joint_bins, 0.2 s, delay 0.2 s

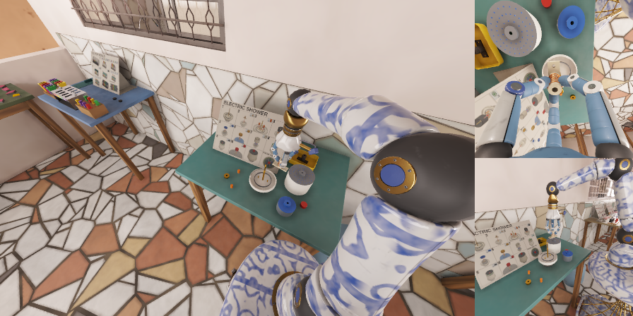R joints 3 15 27 98 -8 68 -101, 464 142 1044, 0 0 -100, -60 80 0, 15, tips 0 -14 146, 15 8 146, -13 8 146. Torso joints 506. Base. Camera 14 177 1528, 63 22 -75, 33 -94 0

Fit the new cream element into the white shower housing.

123 134 131 126 124 125 123 0 128 128 128 128 128 128 128 128 128 128 128 128 128
